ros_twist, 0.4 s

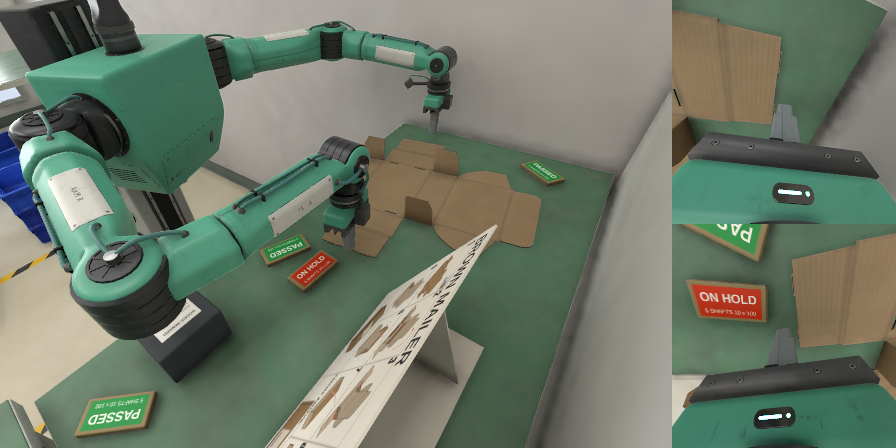R 583 -132 826, 0 0 -100, 19 98 0, 0. L 713 447 826, 0 0 -100, 25 97 0, 0. Base. Camera 741 -626 1339, -26 71 -66, 95 29 -7

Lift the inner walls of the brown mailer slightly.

right_twist: {linear: {x: -0.041, y: 0.020, z: -0.080}, angular: {x: -0.01, y: 0.00, z: 0.20}}
right_gripper: {position: 0.000}
left_twist: {linear: {x: -0.041, y: 0.016, z: -0.081}, angular: {x: 0.02, y: -0.01, z: -0.21}}
left_gripper: {position: 0.000}
cmd_vel: {linear: {x: 0.000, y: 0.000}, angular: {z: 0.000}}
